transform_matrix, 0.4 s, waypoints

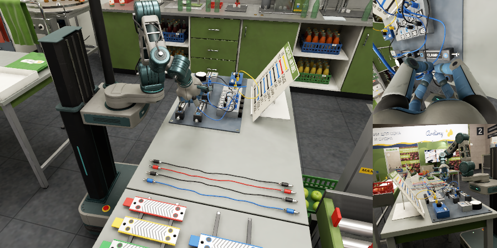R 433 -29 984, 15 56 -81, -83 -38 -41, 11, tips 0 -18 157, 12 0 154, 0 12 154, -20 0 157. Base. Camera 572 -1043 1584, -14 80 -59, 99 17 -1
matrix: 0.536 -0.832 0.147 0.433 -0.737 -0.376 0.561 -0.029 -0.411 -0.409 -0.815 0.984; gripper: 0.011; thumb: 0.000 -0.018 0.157; index: 0.012 0.000 0.154; middle: 0.000 0.012 0.154; ring: -0.020 0.000 0.157
base: 0.000 0.000 0.000

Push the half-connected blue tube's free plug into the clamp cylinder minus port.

matrix: 0.519 -0.847 0.110 0.451 -0.794 -0.431 0.429 -0.034 -0.316 -0.310 -0.897 1.013; gripper: 0.000; thumb: 0.000 -0.013 0.155; index: 0.011 0.000 0.154; middle: 0.000 0.011 0.154; ring: -0.010 0.000 0.153
